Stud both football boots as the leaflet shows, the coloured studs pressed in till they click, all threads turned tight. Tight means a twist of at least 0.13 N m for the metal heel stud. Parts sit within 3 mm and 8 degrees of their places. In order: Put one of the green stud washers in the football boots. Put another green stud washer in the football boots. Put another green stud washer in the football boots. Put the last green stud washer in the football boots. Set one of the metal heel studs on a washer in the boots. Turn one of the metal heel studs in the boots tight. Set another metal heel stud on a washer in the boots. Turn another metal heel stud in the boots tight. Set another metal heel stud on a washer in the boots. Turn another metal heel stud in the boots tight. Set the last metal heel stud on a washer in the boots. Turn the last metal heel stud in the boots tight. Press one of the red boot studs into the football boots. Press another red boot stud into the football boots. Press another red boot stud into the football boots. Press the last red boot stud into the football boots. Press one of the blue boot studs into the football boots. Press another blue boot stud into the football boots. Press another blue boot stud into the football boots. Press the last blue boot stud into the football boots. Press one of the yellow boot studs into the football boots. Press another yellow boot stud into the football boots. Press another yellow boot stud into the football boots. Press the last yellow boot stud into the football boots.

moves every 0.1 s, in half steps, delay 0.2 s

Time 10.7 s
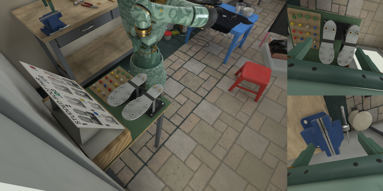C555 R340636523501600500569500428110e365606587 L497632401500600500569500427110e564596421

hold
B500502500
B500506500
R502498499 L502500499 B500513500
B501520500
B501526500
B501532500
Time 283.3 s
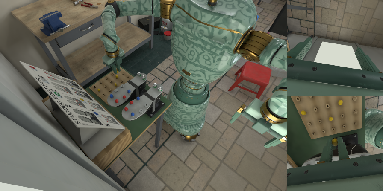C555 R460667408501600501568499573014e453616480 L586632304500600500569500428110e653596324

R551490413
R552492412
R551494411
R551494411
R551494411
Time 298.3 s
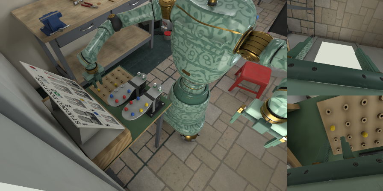C555 R428691402501600500568499573028e455629469 L586632304500600500569500428110e654596324

R497514502
hold
hold
hold
hold
hold
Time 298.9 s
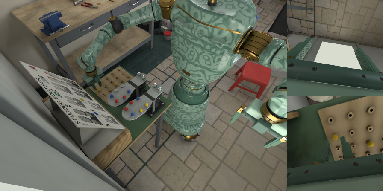C555 R425697404501600500568500573028e456633469 L586632304500600500569500428110e653596324

R502498499
hold
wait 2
R500516500
R500532500
R501532502
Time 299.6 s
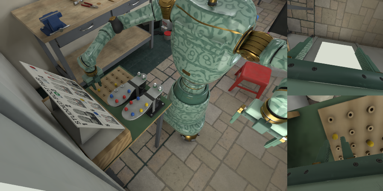C555 R425697403501600500568500573028e456633469 L586632304500600500569500428110e653596324

R500522500
R500514500
R503508500
hold
hold
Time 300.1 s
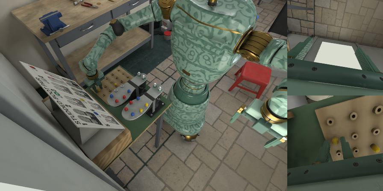C555 R425704403501600500568500573028e457636468 L586632304500600500569500428110e653596324

hold
R498500501500500500472
hold
hold
hold
R502492499
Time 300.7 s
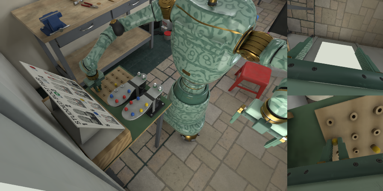C555 R425704403501600500568500573015e457636468 L586632304500600500569500428110e653596324

R503482500
R504464499
R510442497
R526426491
R545420484
R559422479
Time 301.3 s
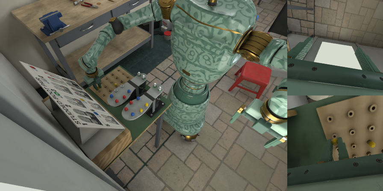C555 R426697403500600500568500573015e456633469 L586632304500600500569500428110e653596324

R563422478
R565422477
R567424476
R574434473
R582450470
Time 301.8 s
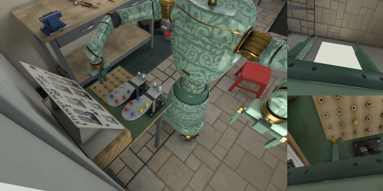C555 R441676398500600500568500573015e454623470 L586632304500600500569500428110e653596324

R584466468
R579484469
R565494477
R544498485
R524500492
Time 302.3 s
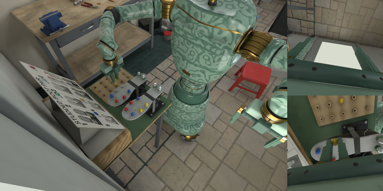C555 R461664390500600500568500573015e454616462 L586632304500600500569500428110e653596324

hold
hold
hold
R500516500
R500532500
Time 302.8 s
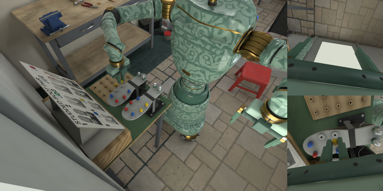C555 R468664388501600500568499573015e455615460 L586632304500600500569500428110e653596324

R500532500
R501524502
R501518502
R500514503
R500514500
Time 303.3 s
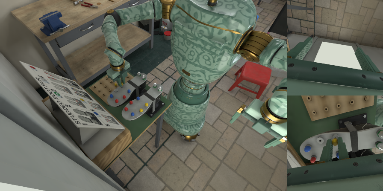C555 R468670388501600500568499573015e455619460 L586633304500600500569500428110e653596324

R500516500
R500514500
R501518502
R500518500
R500516500
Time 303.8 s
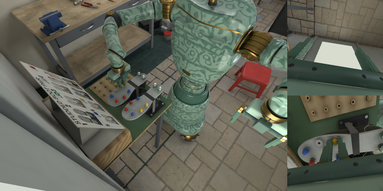C555 R468673388500600500568500573015e455621460 L586632304500600500569500428110e653596324

R500504500
R500494500
R500492500
hold
hold
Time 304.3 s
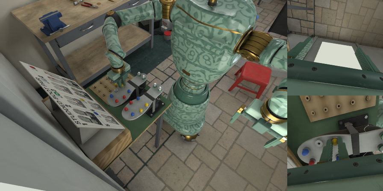C555 R468673388501600501568499573015e455621460 L586633304500600500569500428110e653596324

hold
R500490500500500500510
hold
hold
hold
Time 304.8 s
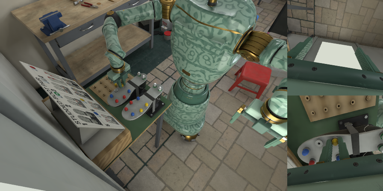C555 R467673388501600500568499573025e455621460 L586632304500600500569500428110e654596324

R501500502
R501484502
R499466506
R485456526
R469460550500500500504
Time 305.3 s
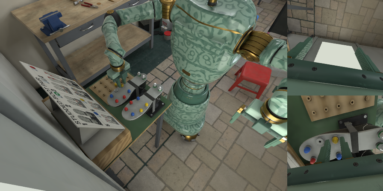C555 R467670388501600500568499573025e455619460 L586633304500600500569500428110e653596324

R458488568
R456524575
R463558564
R469576550
R475588541
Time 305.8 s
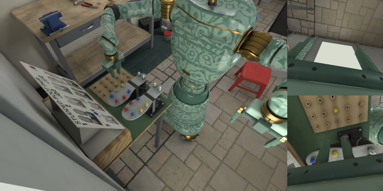C555 R458668403501600500568500573029e453617474 L586632304500600500569500428110e653596324

R480588534
R482584530
R485570523
R492550516
R496530508
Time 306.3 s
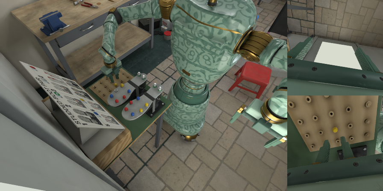C555 R452691412501600500568499573029e454628484 L586632304500600500569500428110e654596324

R498512504
hold
hold
hold
R500516500
R500532500
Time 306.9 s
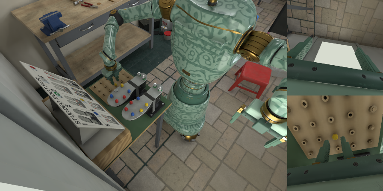C555 R451697414501600500568499573029e455632486 L586632304500600500569500428110e653596324

R501532502
R501522502
R500512500
R502508499
hold
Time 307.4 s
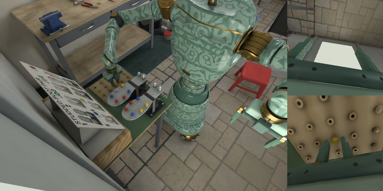C555 R451703414501600500568499573029e456635485 L586632304500600500569500428110e653596324

hold
R501498502500500500471
hold
hold
R500500500
hold
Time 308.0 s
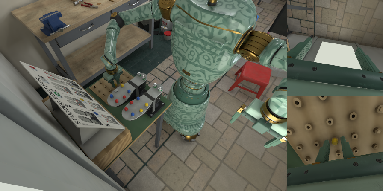C555 R451704414501600500568499573029e456635485 L586632304500600500569500428110e653596324

hold
R500498500
R500488500
R500474500
R504448495
R505422486
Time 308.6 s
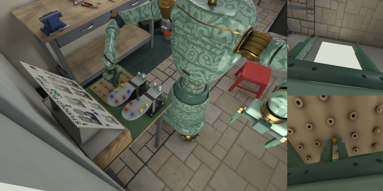C555 R451702414501600500568499573014e456635485 L586633304500600500569500428110e653596324

R507408472
R510404460
R512400452
R514406448
R519418434
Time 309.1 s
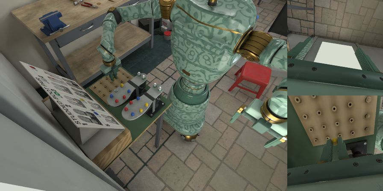C555 R453680407501600500568500573014e454626481 L586632304500600500569500428110e653596324

R521440420
R521466417
R522486422
R516496444
R510498466
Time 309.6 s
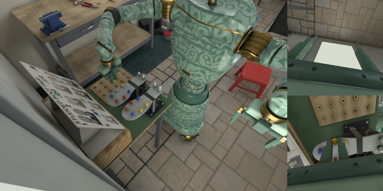C555 R458664388501600501568498573014e454616462 L586633304500600500569500428110e653596324

R504500485
hold
hold
hold
hold
hold
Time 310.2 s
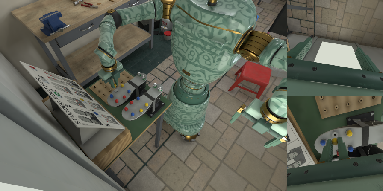C555 R460664381501600500568499573014e456615453 L586632304500600500569500428110e653596324

R500500503
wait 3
R500516500
R502532499
R503532500
R501524502
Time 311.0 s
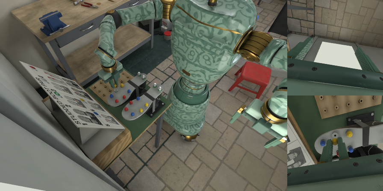C555 R460665381501600500568499573014e456616453 L586632304500600500569500428110e654596324

R500518500
R500514500
R501514502
R501516502
R501518502
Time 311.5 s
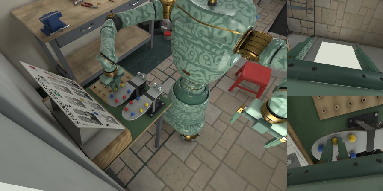C555 R460672381501600500568499573014e457620453 L586632304500600500569500428110e653596324

R501522502
hold
R501518502
R501508502
R501496502
R501494502500500500500
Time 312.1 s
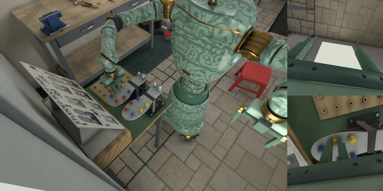C555 R460673381500600500568500573014e457621453 L586632304500600500569500428110e653596324

hold
hold
hold
R501494502500500500510
hold
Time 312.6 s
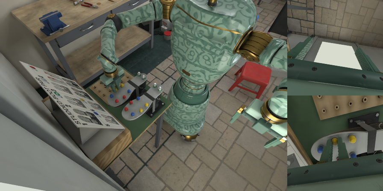C555 R460673381500600500568500573014e457621454 L586632304500600500569500428110e654596324

hold
hold
R500496500
R500480500
R500460500
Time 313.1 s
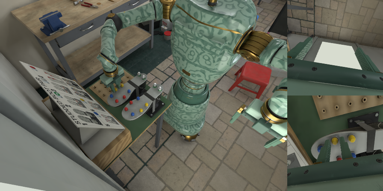C555 R460672381500600500568500573024e457620454 L586632304500600500569500428110e653596324

R501432502
R499410508500500500536
R498418538
R497444574
R495464598
